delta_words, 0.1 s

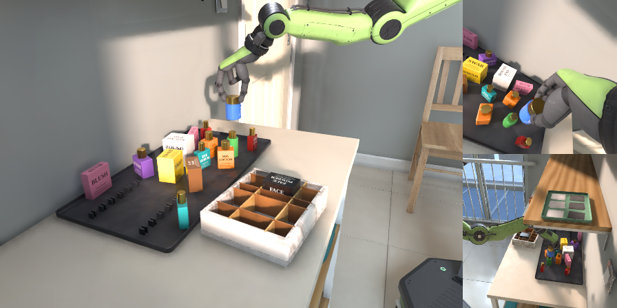R 1 240 909, 0 100 -3, -89 1 46, 31, tips 15 23 124, 24 69 126, 7 69 125, -10 43 56. Base. Camera 1189, -1 41 91, 100 1 0

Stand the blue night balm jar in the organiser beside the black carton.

R left 3 up 2 near 52 tipnear 1 ccw 8 tipleft 1 close 15t501511498i499493499m500495499r500500500 B500500500
